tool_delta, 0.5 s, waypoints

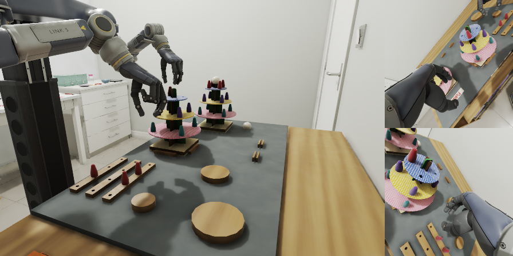R -123 152 643, 1 100 -8, 100 0 8, 23, tips 15 28 124, 24 66 126, 7 66 126, -10 40 66, -21 39 59. L -94 106 1023, 0 100 0, -74 0 68, 52, tips 15 -13 125, 23 -80 126, 6 -81 126, -10 -40 66, -21 -39 60. Base. Camera 326, 0 30 95, 100 0 0

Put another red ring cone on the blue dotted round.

R431471606503499530499t500500500i500501500m500501500r500500500l499500499 L500500500500500500501t500500500i500500500m500500500r500500500l500500500 B500500500
